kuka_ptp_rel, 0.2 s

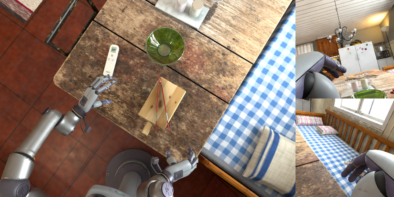R joints -36 32 90 113 -70 -52, 524 -55 1017, 36 11 -93, 49 -86 9, 77, tips 16 5 136, 27 98 138, 5 98 138, -16 98 134. L joints 31 26 97 110 45 -122, 616 355 1001, 65 -42 -63, -74 -14 -66, 106, tips 17 13 136, 28 -115 137, 6 -116 138, -18 -116 134. Camera 608 138 1847, 7 6 -100, 48 -88 -1

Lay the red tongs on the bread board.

END
